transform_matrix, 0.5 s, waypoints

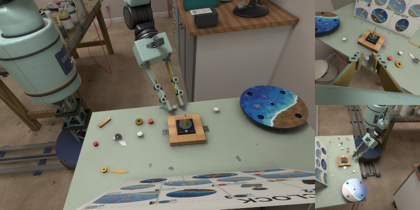R 655 -368 34, 28 -65 -70, -92 -39 0, 34. Camera 631 -840 493, -5 71 -70, 99 -3 -11
matrix: 0.275 -0.919 0.283 0.655 -0.647 -0.395 -0.652 -0.368 0.711 -0.004 -0.703 0.034; gripper: 0.034

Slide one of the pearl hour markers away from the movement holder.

matrix: 0.275 -0.919 0.283 0.655 -0.648 -0.395 -0.651 -0.368 0.710 -0.004 -0.704 0.034; gripper: 0.014
